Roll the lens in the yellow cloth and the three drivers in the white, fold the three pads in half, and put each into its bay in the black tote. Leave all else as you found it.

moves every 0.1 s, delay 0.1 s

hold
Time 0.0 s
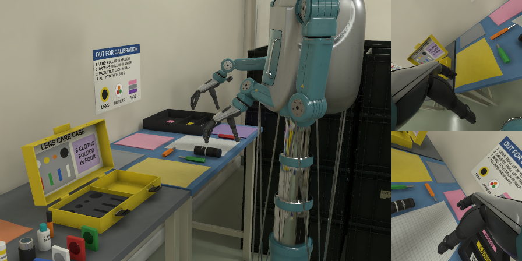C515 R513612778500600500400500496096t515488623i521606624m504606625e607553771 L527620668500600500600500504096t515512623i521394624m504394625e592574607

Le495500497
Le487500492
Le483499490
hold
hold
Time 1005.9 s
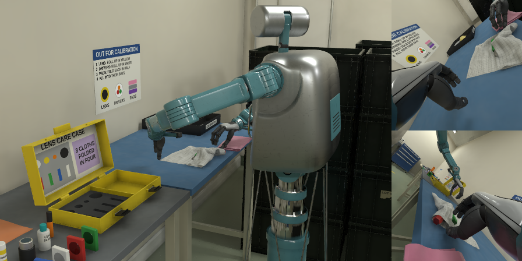C515 R529651750455580461439440448037t515522624i521573625m504573625e616585807 L464643695496597525515526405040t514480624i521426625m504425625e491578596

R499505499i500499500
R500503499500499500500
R500502500
hold
hold
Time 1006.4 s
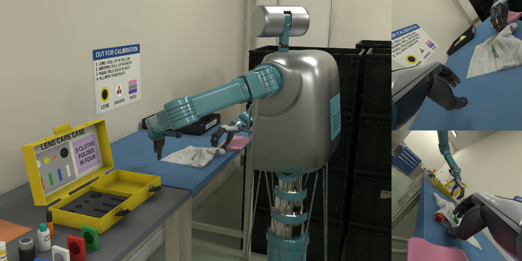C515 R528653750455579459441439447037t515521624i521572625m504573625e615587806 L464643695496597525515526405040t514480624i521426625m504425625e491578596

hold
R499500498
R497499496
R496499494
R496500494
R496500495
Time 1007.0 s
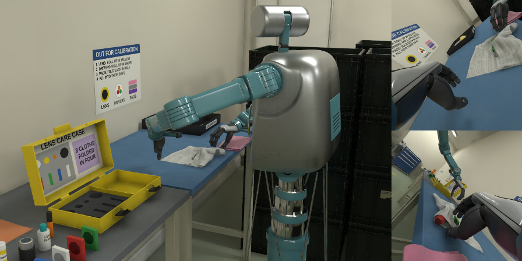C515 R527652748455579459441439447037t515521624i521572625m504573625e614588806 L464643695496597525515526405040t514480624i521426625m504425625e491578596

R496500495
R496500495499500501500
R496500496
R495500496m500499500
R495499496500499500500m500501500
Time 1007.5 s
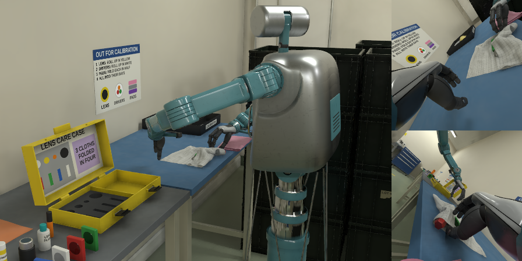C515 R525652746454579459442438448037t515521624i521572625m504573625e612589805 L464643695496597525515526405040t514480624i521426625m504425625e491578596

R495500497500498500500t500504500i500498500m500499500
R496500497500498501500t500507499i500496500m500498500
R497500498t500505500i500498500m500498500
R498500499499499500500i500498500m500498500
R498500500499498501500t500501500i500498500
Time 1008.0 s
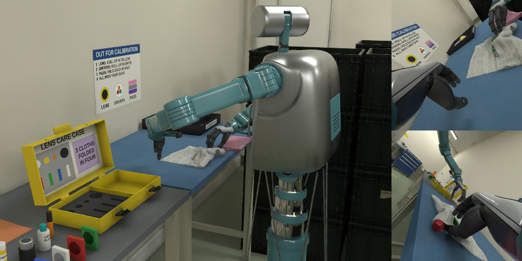C515 R523652744454578457443438446029t515527624i521569625m504571625e609590805 L464643695496597525515526405040t514480624i521426625m504425625e491578596

R498500501499498501500t500503500i500497500m500498500
R499500502499498501500t500504499i500497499m500497499
R500500503499498501500t500505499i500496499
R500500503498498502500t500508498i500494499m500496499
R500500503498498502500m500497500
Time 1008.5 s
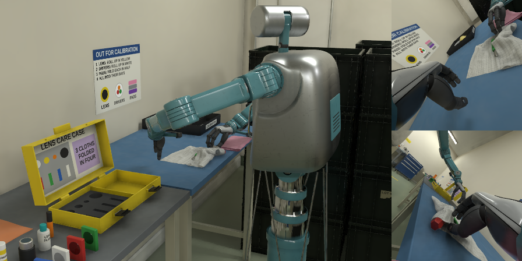C515 R522652745455576454447435446021t515531623i521565624m504568624e607590805 L464643695496597525515526405040t514480624i521426625m504425625e491578596

R500500503t500498501i500500501m500498501
R500499503499499501500t500493502i500504501m500500501
Rt500502500i500498500m500499500
Rt500499501i500500501m500499501
Rt500503500i500498500m500499500
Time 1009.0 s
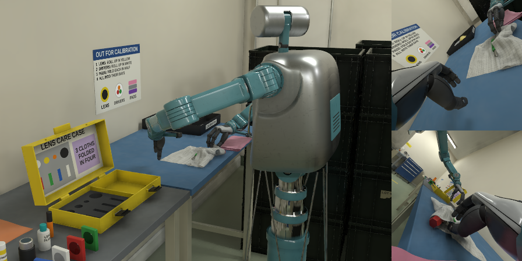C515 R522652746454574451449433446017t516532624i521562625m504565625e607590805 L464643695496597525515526405040t514480624i521426625m504425625e491578596

Rt500507498i500495498m500497499
Rt500498500i500501500m500499500
hold
hold
hold
hold
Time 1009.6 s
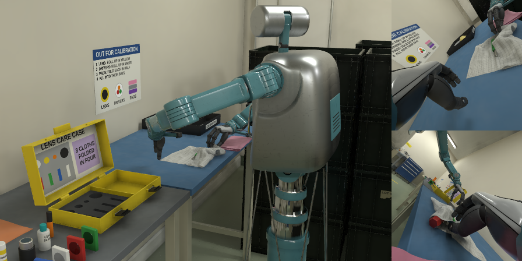C515 R522652746454574451449433446018t515531624i521563625m504564625e607590805 L464643695496597525515526405040t514480624i521426625m504425625e491578596

hold
Ri500499500m500499500
R501501500t500505499i500496499m500498499
R502501501t500504500i500496500m500496500
Rt500505499i500496499m500498499
R502501501t500499501i500500501m500499501
R502501501t500502501i500496500m500496500
hold
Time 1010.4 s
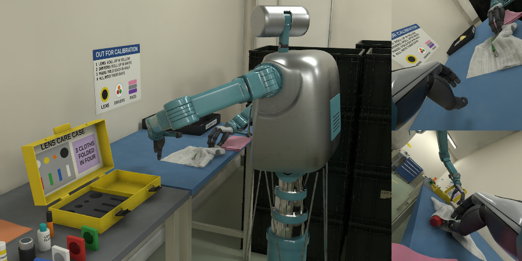C515 R523652746454574451449433446010t515535624i521559625m504561625e607590805 L464643695496597525515526405040t514480624i521426625m504425625e491578596

R501500501t500504500i500494500m500495500
Rt500505500i500495500m500495500
R501500500t500505500i500495500m500495500
Rt500505500i500494500m500495500
Rt500506500i500494499m500495500
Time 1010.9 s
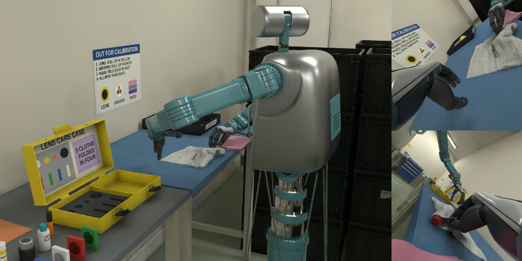C515 R523652747454574451449433446000t515539625i521553626m504554625e608590805 L464643695496597525515526405040t514480624i521426625m504425625e491578596

Rt500507500m500495500
Ri500497499m500495500
Rt501515495i499489496m500496498
Rt503528489i497482492m501491495
Rt504535484i496477489m501488493
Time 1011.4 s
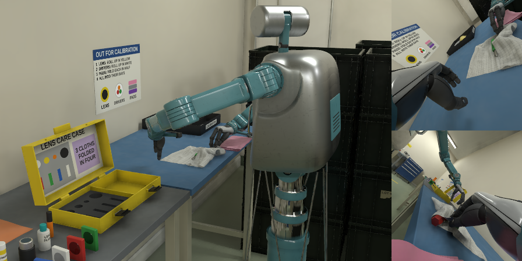C515 R523652747454574451449433446000t515540626i522551626m504549626e608590805 L464643695496597525515526405040t514480624i521426625m504425625e491578596

hold
hold
hold
hold
hold
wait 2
